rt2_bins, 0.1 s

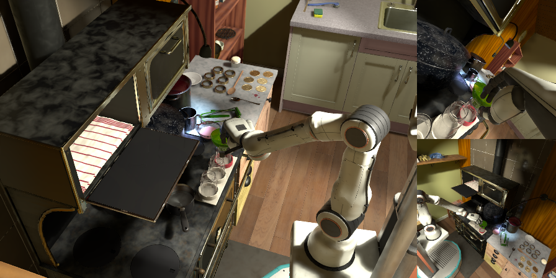R 455 -367 899, 18 -35 -92, 39 -83 39, 20, tips 21 46 177, 34 87 178, 9 87 178, -14 58 93, -30 56 84. Base. Camera 323 899 2056, 12 -74 -66, -99 -17 0

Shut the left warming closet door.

0 127 131 138 128 128 128 218 128 128 128 128 128 128 128 128 128 128 128 128 128 128 128 128 128 128
